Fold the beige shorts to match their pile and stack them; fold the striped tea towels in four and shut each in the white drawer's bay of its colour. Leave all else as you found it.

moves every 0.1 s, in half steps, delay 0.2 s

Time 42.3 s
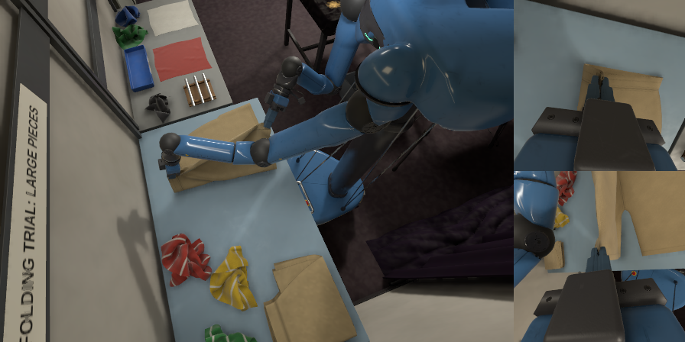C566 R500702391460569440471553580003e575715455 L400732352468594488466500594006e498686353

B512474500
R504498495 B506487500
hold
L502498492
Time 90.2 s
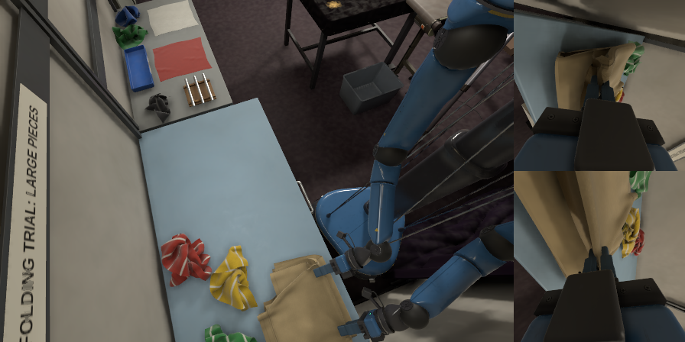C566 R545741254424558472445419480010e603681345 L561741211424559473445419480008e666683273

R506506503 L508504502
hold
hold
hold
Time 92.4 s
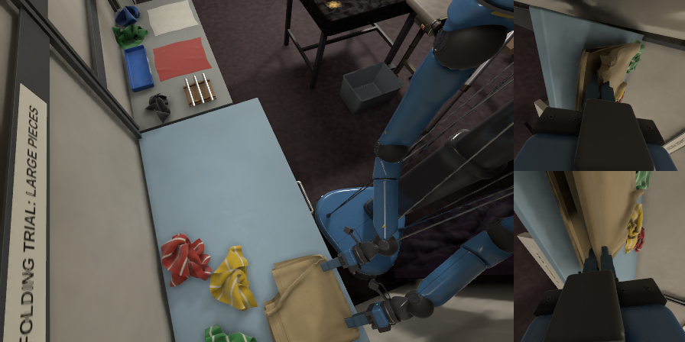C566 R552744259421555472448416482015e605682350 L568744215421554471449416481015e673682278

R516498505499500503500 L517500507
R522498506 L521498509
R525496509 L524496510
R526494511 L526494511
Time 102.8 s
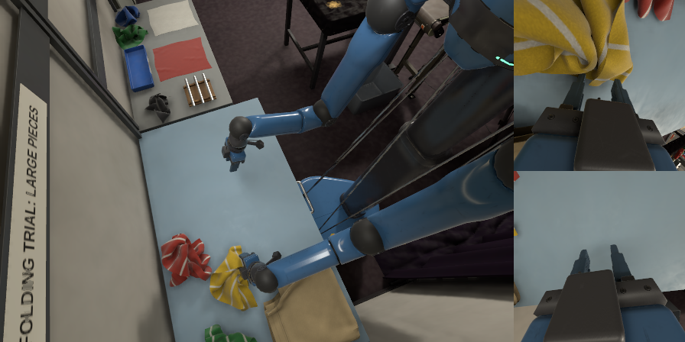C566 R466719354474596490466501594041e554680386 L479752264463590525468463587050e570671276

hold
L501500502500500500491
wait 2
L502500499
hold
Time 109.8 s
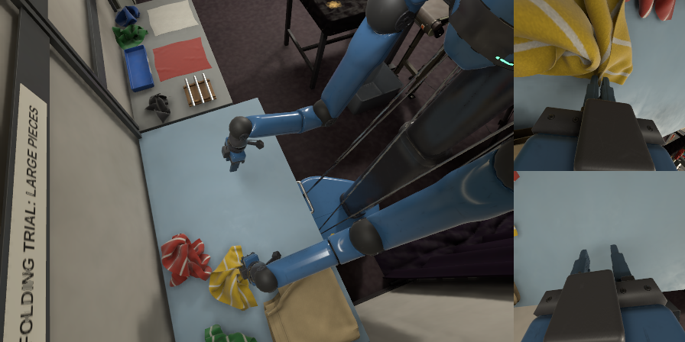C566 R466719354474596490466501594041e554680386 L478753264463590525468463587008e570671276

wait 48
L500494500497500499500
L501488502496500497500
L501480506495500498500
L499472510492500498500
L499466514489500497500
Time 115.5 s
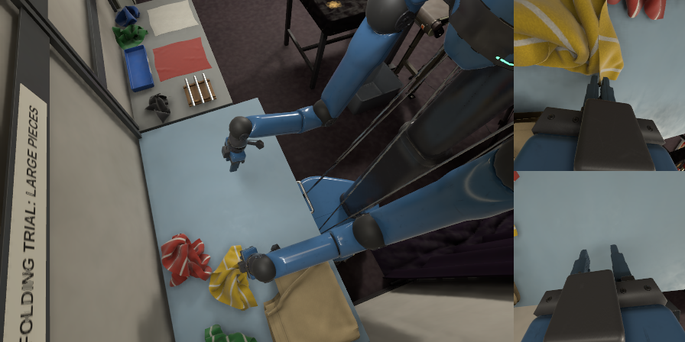C566 R466719354474596490466501594041e554680386 L478744267466593516467472590008e573673280

L499466523487498500500
L502476520489500501500
L500484513492500502500
L499490507
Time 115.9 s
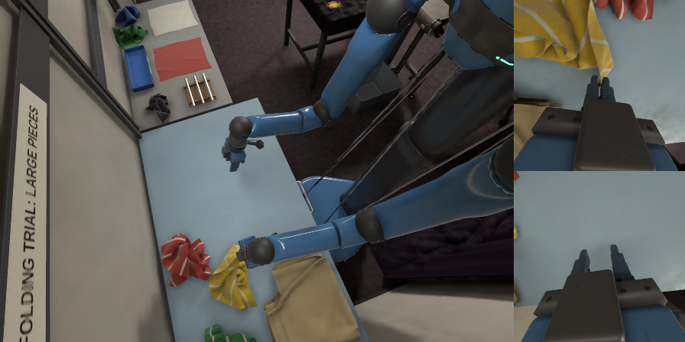C566 R466719354474596490466501594041e554680386 L478736272467594506466483593008e576675285

hold
hold
hold
hold
R501498502498498501500 L501494502498502501500
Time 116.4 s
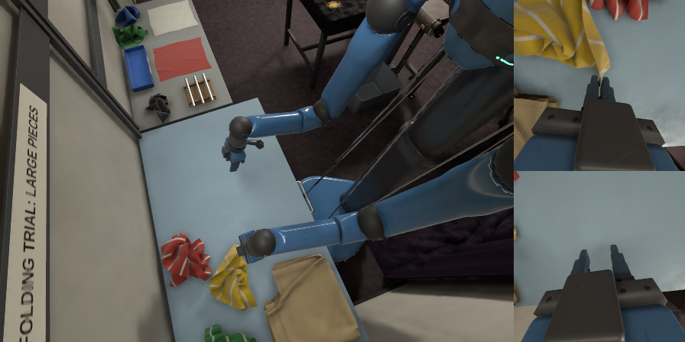C566 R466719354474596490466501594041e554680386 L478734274466594502466486593008e577676286

R503498505498496501500 L502488504496504502500
R506496511497492504500 L503478505495506503500
R508494514497488506500 L507470508491508505500
R510492518495486507500 L508458511488512507500
R510490522493484508503 L508450514486514508500
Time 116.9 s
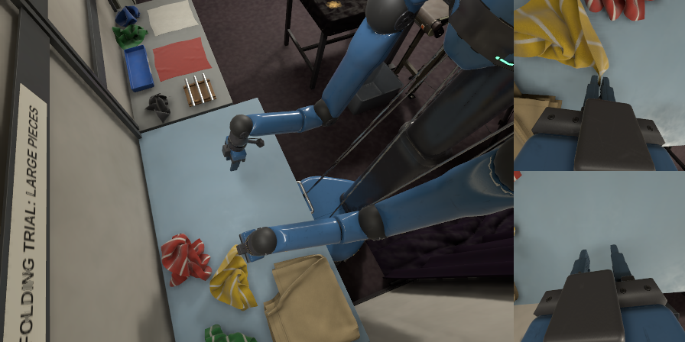C566 R466719355473596488463501593041e556680387 L478731275465594501469488594008e578676287

R511490524494482510500 L509444516484516509500
R511490524495480512500 L508440514482520510500
R512492523493480513500 L510438515481522510500
R514492522494480510500 L510436515481520510500
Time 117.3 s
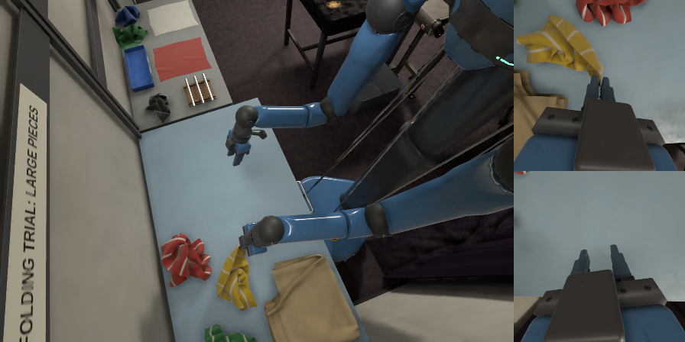C566 R468717360469593480451503587042e561682390 L480720278459591495480497598008e583678289

R513492520496482509500 L510438515481520510500
R512494518496482509500 L509440516478522510500
R510494515496484509500 L509442516478522510500
R512496514497486506503 L509444513478522510500
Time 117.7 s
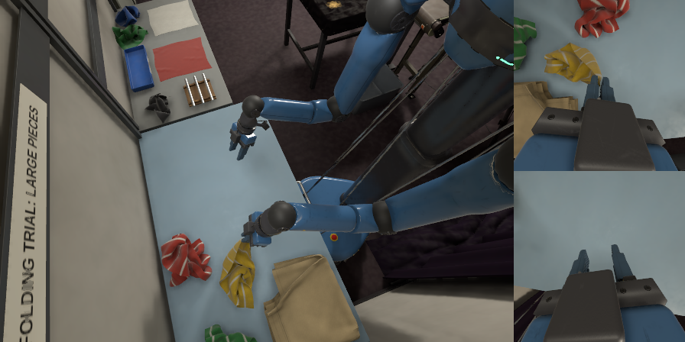C566 R471715364466589471438502579044e568682392 L482706281451586488496511599008e587679291

R512496514498486508500 L509446513477522508500
R511496512498486508500 L509448513477520508500
R511496512497486506500 L509448513477520508500
R509496513497486506500 L508448511474520507500
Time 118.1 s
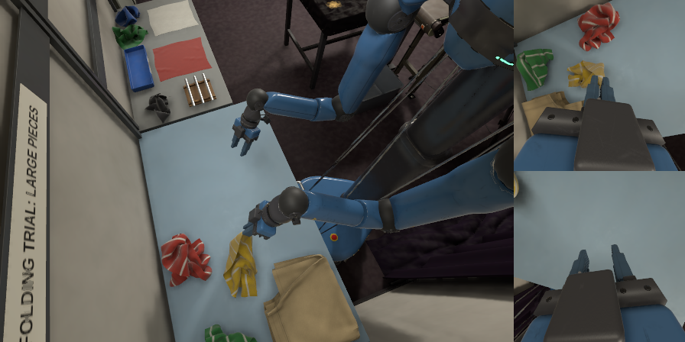C566 R473714368464586464429500571044e572683393 L484694284443580483511528595008e591680292

R510498510498488508500 L508448511474520507500
R509498509499488507500 L508450511476518506495
R509496509498488505500 L508452511477518508500
L506472506487510505500
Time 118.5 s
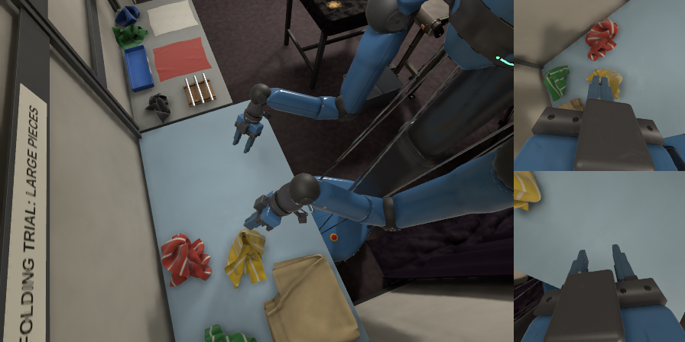C566 R476713370463583458422497563047e575683393 L486682287436573478523547585004e592681294

L503492501496502500500
hold
hold
L500500500
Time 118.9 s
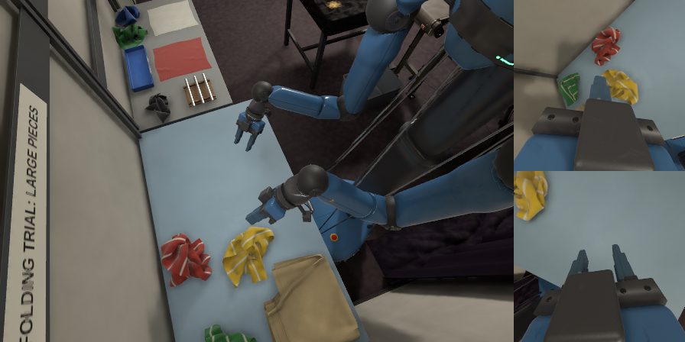C566 R477713372463582456419496559047e576683393 L488676288432569475528557577000e593681294

L500500500500500500510
L503502496502498499508
L505508493505496497512
L508518485511494494500
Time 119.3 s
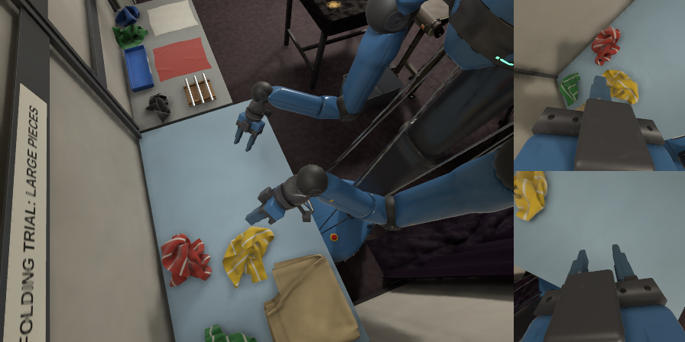C566 R477713371463582456419496559047e576683393 L488676288432569475529556577000e593681294

L512528475514492492518
L515536469519488490500
L516542466523486488518
L517544464523484488500
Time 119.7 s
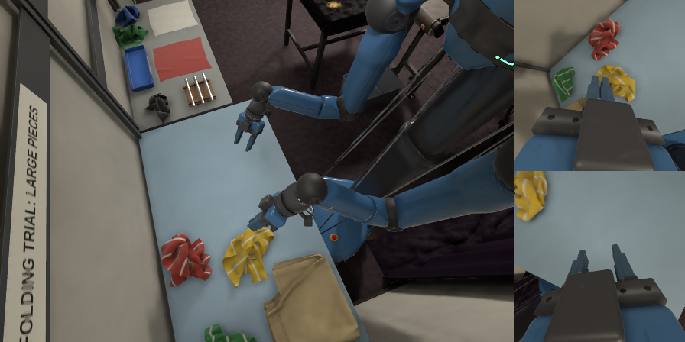C566 R477713372463582456419496559047e576683393 L490681284436574478526548584008e594681293

L517544464522482486506
L517544464522482486500
L516544466523482488506
L518544465523480488500
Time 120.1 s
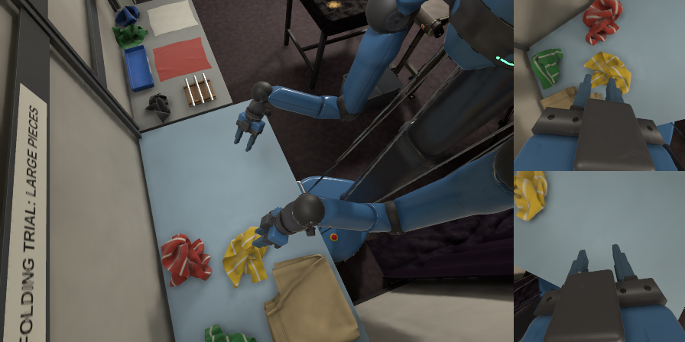C566 R477713371463582456419496559047e576683393 L493691276447583484519530594030e594681291

L518542465521480489506
L517542468520480487500
L517542468520480487506
L517542468520480487500
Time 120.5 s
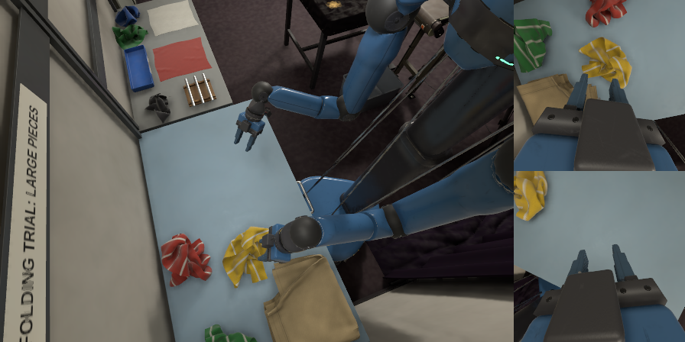C566 R477713371463582456419496559047e576683393 L497701269456590492506512599042e594681289

L515542469520480487500
L515542469518478488500
L516540471518478488500
L515538474518480488500
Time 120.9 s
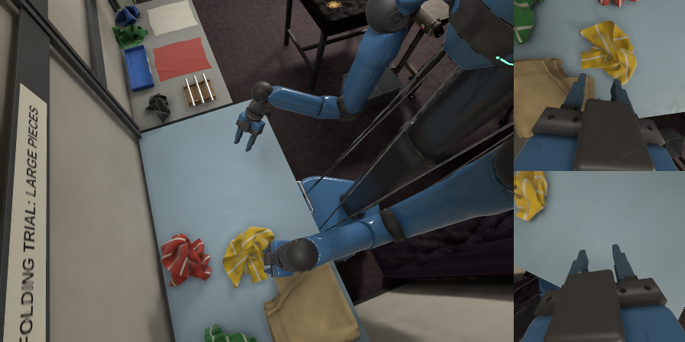C566 R477713371463582456419496559047e576683393 L501712261467594502488494599048e593680285

L513536475517480489503
L512532480515482490500
L509526484511486492500
L507518487508490493500
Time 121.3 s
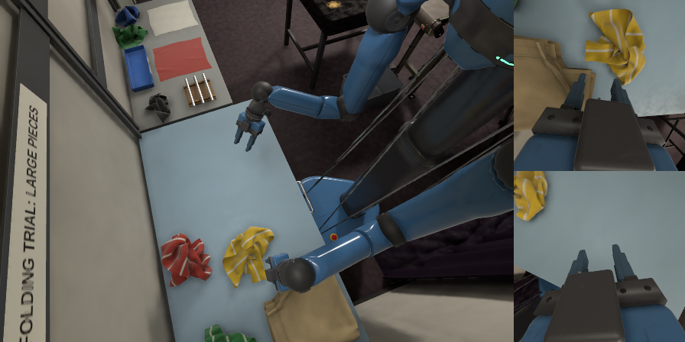C566 R477713371463582456419496559047e576683393 L504719256474596509474484595048e591680283

L505512493505494497503
L503506496502496499500
hold
L500498500500500500500
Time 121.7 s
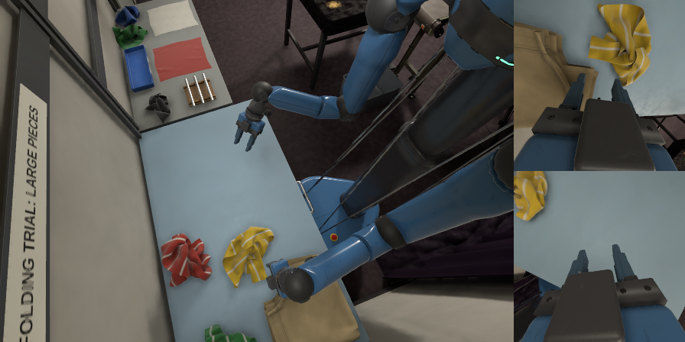C566 R477713371463582456419496559047e576683393 L505723254477596513467479592051e590679281

L500498500
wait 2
L500500500500502500500
L499502498497506499500
L496504497496512500500
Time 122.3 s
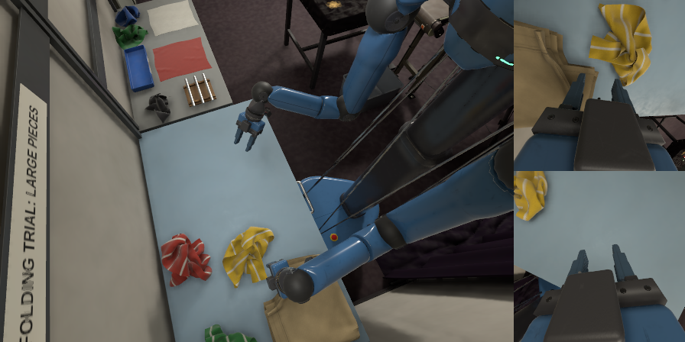C566 R477713371463582456419496559047e576683393 L505723253477596513467479592051e590679281

L495506498496516500497
L494508497493520499500
L493510495490524499500
L491512496490528499500
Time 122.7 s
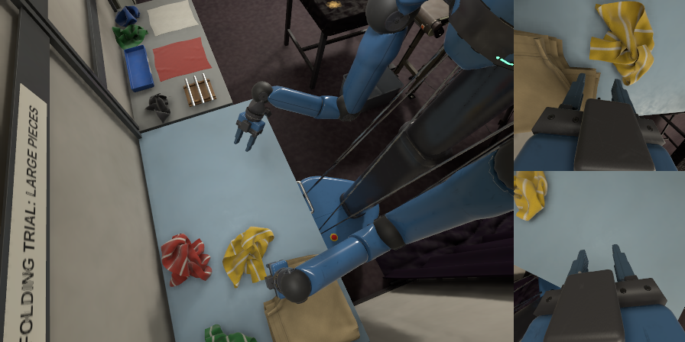C566 R477713371463582456419496559047e576683393 L505724253478597513476482596051e589679281

L492512498493530499500
L491512496493530499500
L491514496490530499500
L491516496490532499500
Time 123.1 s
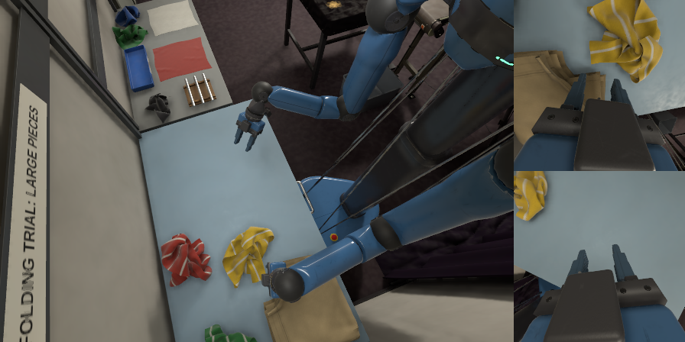C566 R477713371463582456419496559047e576683393 L503727252482598511498489599048e586678280

L491516496492532498500
L491514496492532498500
L492516498492532498500
L492516498492530498500
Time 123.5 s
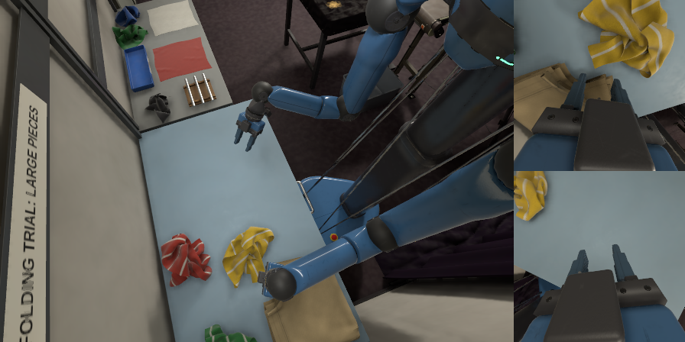C566 R477713371463582456419496559047e576683393 L501730251486599508522495597048e582677279

L493516495493530499497
L494516497495532498500
L494516497494532497500
L492516498494530497500
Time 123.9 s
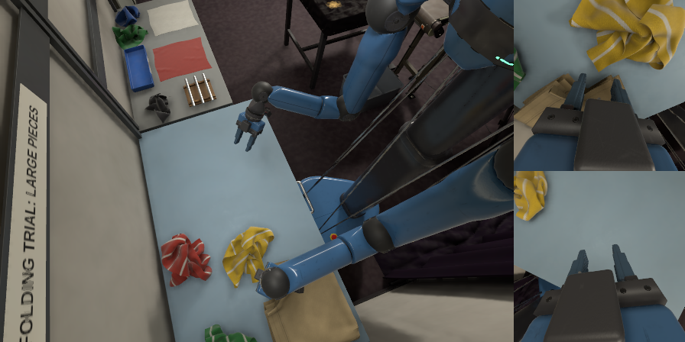C566 R477713371463582456419496559047e576683393 L499734250489599506545500589048e579676278

L492518498494530497500
L493520499495532496500
L493518499496532497500
L495518498496532497500
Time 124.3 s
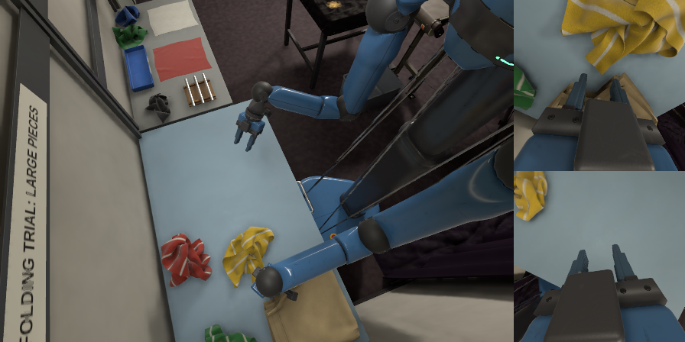C566 R477713371463582456419496559047e576683393 L497738250493600503565502576045e576674277

L494520497495530496500
L495520498495530496500
L496520500496528497500
L495518498499526498500
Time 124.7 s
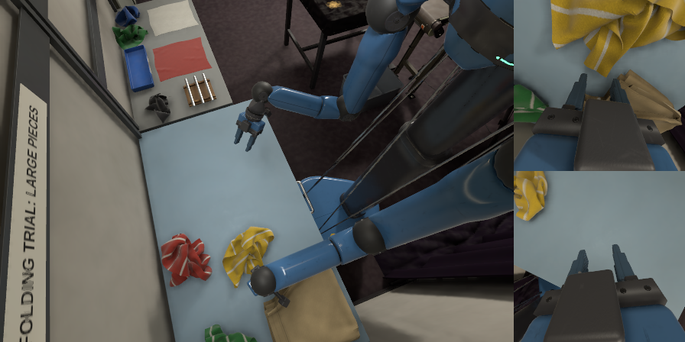C566 R477713371463582456419496559047e576683393 L495744249497600501583501555045e571671276

L495516498498524496500
L497512499498520496500
L498510501499514498500
L498508501500510500500
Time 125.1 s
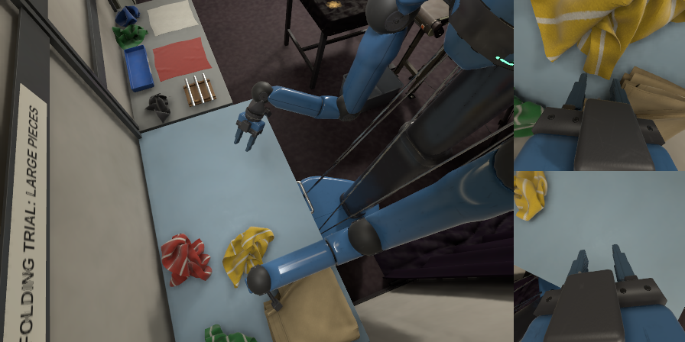C566 R477713371463582456419496559047e576683393 L494747249500600500591500540045e568670276

L498504501500506500500
hold
hold
L500506500
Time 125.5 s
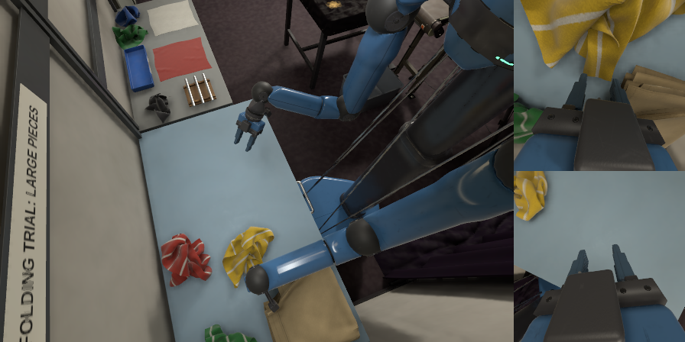C566 R477713371463582456419496559047e576683393 L494749249500600500594500534045e566669275

L501514497
L501518497498500501500
L499520498
L499518498
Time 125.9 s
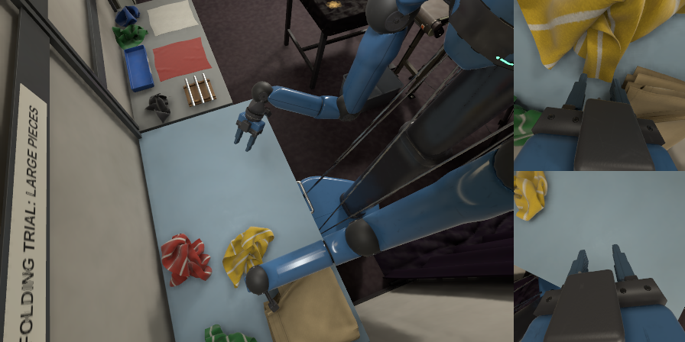C566 R477713371463582456419496559047e576683393 L494751249500600500594500534045e566668275

L499514498
L501512497
hold
hold
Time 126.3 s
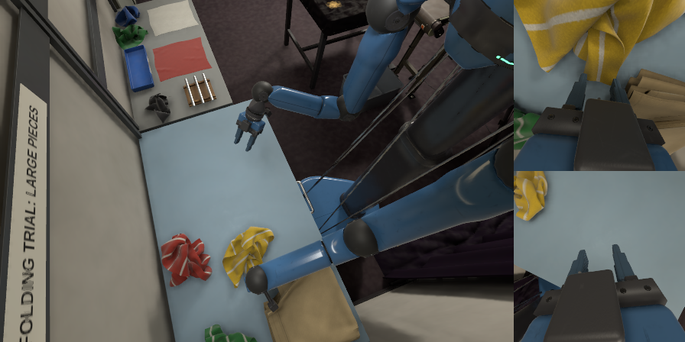C566 R477713372463582456419496559047e576682393 L494753248500600499594500534045e564667274

hold
L502508499
L502506499
hold
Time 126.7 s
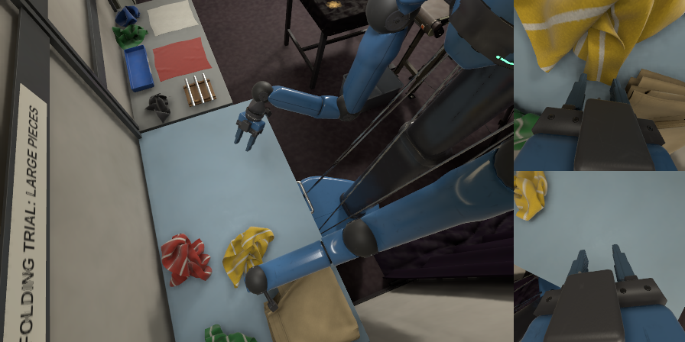C566 R477713372463582456419496559047e576683393 L494753248501600500594500534045e563667274

L502504499
L502504499501500502495
hold
L502506499
hold
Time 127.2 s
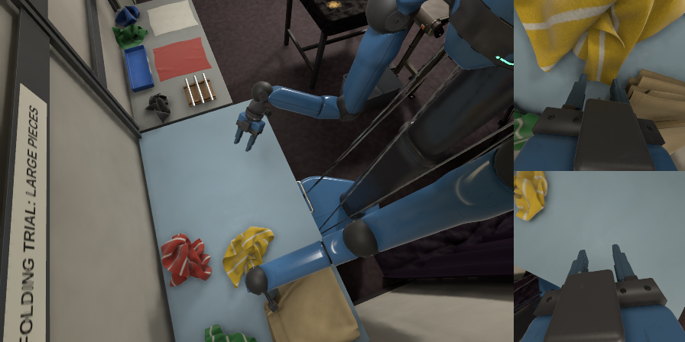C566 R477713372463582456419496559047e576683393 L494754248500600500594500534045e564667274

L502506499498502501504
L500502500500500500490
L500504500500500500500
L499502498500500500510
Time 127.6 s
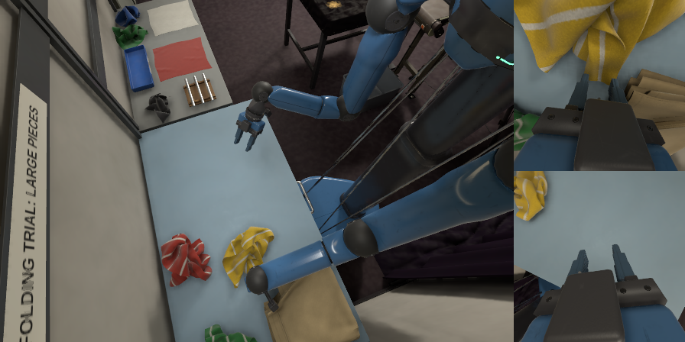C566 R477713372463582456419496559047e576683393 L494754248500600499594500534033e564667274

L500500500
hold
hold
hold
